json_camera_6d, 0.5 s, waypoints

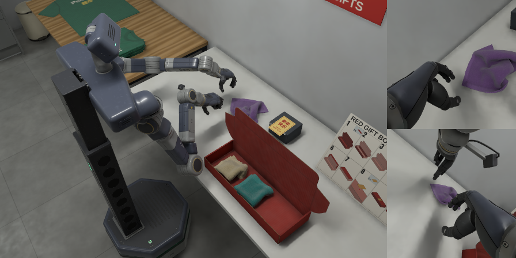R 96 -99 1757, 22 57 79, 79 -58 21, 50, tips 15 14 125, 24 79 126, 6 80 125, -10 40 66, -21 39 60. L 180 -220 1887, 10 65 75, -83 47 -30, 45, tips 15 -17 124, 24 -77 125, 6 -76 125, -10 -40 66, -22 -40 59. Base. Camera 1382, -7 -67 -74
{"right": {"position": [0.096, -0.099, 1.757], "rotation": [-0.581, -0.577, 0.575, 0.785, -0.583, 0.208], "gripper": 0.050, "thumb": [0.015, 0.014, 0.125], "index": [0.024, 0.079, 0.126], "middle": [0.006, 0.080, 0.125], "ring": [-0.010, 0.040, 0.066], "little": [-0.021, 0.039, 0.060]}, "left": {"position": [0.180, -0.220, 1.887], "rotation": [0.549, 0.595, -0.587, -0.830, 0.470, -0.300], "gripper": 0.045, "thumb": [0.015, -0.017, 0.124], "index": [0.024, -0.077, 0.125], "middle": [0.006, -0.076, 0.125], "ring": [-0.010, -0.040, 0.066], "little": [-0.022, -0.040, 0.059]}, "base": [0.000, 0.000, 0.000]}

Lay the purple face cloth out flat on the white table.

{"right": {"position": [0.096, -0.099, 1.757], "rotation": [-0.581, -0.577, 0.574, 0.785, -0.583, 0.209], "gripper": 0.051, "thumb": [0.015, 0.014, 0.125], "index": [0.024, 0.080, 0.126], "middle": [0.006, 0.080, 0.125], "ring": [-0.010, 0.040, 0.065], "little": [-0.021, 0.039, 0.060]}, "left": {"position": [0.239, -0.165, 1.945], "rotation": [0.545, 0.596, -0.590, -0.835, 0.448, -0.318], "gripper": 0.046, "thumb": [0.015, -0.016, 0.124], "index": [0.024, -0.077, 0.125], "middle": [0.006, -0.077, 0.125], "ring": [-0.010, -0.041, 0.066], "little": [-0.021, -0.040, 0.059]}, "base": [0.000, 0.000, 0.000]}
